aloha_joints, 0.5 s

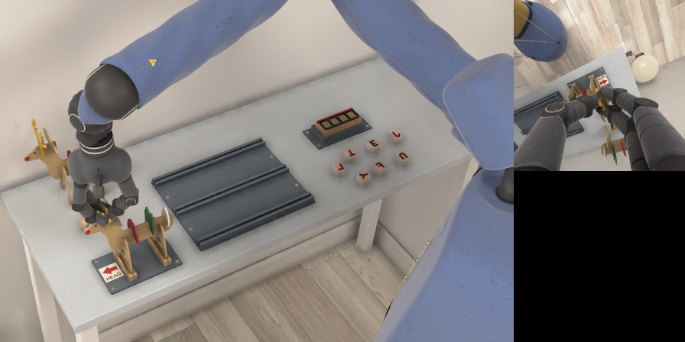R joints 127 -8 -111 86 -70 37 142, 691 260 208, 1 -6 -100, 76 64 -3, 0, tips 0 -8 175, 15 9 177, -15 4 177. Torso joints 544. Camera -151 1002 1416, 40 -59 -70, -79 -61 5
[2.208, -0.138, -1.939, 1.493, -1.225, 0.653, 2.481, 0.00, 0.000, -0.008, 0.175, 0.015, 0.009, 0.177, -0.015, 0.004, 0.177, 0.544]

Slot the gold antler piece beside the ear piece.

[2.208, -0.138, -1.939, 1.493, -1.225, 0.653, 2.481, 0.10, 0.000, -0.020, 0.176, 0.015, 0.019, 0.178, -0.015, 0.018, 0.178, 0.544]
